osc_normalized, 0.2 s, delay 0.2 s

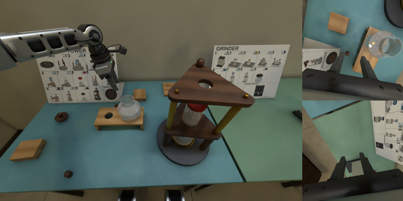R 439 -482 347, -1 -17 -99, 100 -4 0, 38. L 533 162 174, 2 -18 -98, -99 -13 0, 45. Base. Head 0 46. Camera 120 0 495, 69 0 -72, 0 -100 0

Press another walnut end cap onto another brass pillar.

[0.000, 0.000, 0.000, 0.000, 0.000, 0.000, 0.30, 0.020, 0.056, -0.262, -0.006, -0.010, -0.021, 0.19, 0.000, 0.000, 0.000, 0.000, 0.000]
